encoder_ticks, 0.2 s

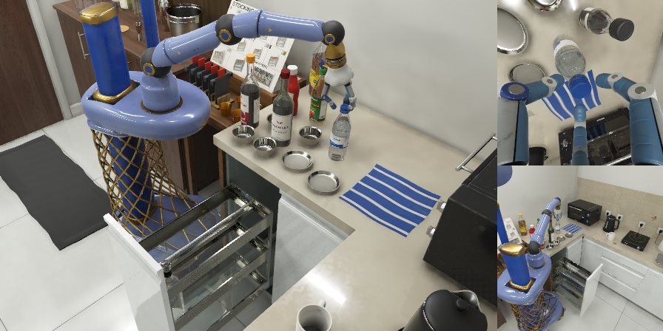R joints -5 54 3 37 3 75 -17, 736 91 707, 25 12 -96, 88 38 28, 48, tips 0 -32 147, 28 16 147, -28 16 147. Torso joints 579. Base. Camera 980 -1163 1480, -33 69 -65, 90 43 1
1996,2659,2086,2464,2080,2897,1850,48,0,-32,147,28,16,147,-28,16,147,579,0,0,2048

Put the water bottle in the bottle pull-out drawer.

1996,2668,2086,2468,2080,2883,1849,25,0,-19,147,16,9,147,-18,10,147,579,0,0,2048
